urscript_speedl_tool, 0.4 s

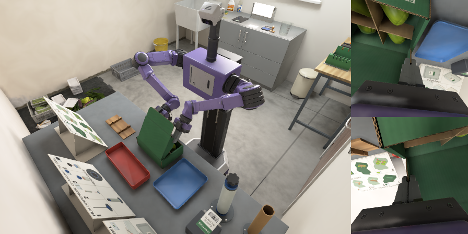R -172 926 902, -71 27 -65, 67 -3 -75, 6. L -18 904 746, -46 76 -46, 73 3 -68, 2. Base. Camera 1066, -1 70 72, 100 1 0

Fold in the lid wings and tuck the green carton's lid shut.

speedl(in_tool([0.000, 0.000, 0.000, 0.00, 0.00, 0.00]), a=5) # right
rq_move(254) # right
speedl(in_tool([0.000, 0.001, 0.000, 0.01, -0.01, -0.01]), a=5) # left
rq_move(255) # left
set_base([0.000, 0.000, 0.000])
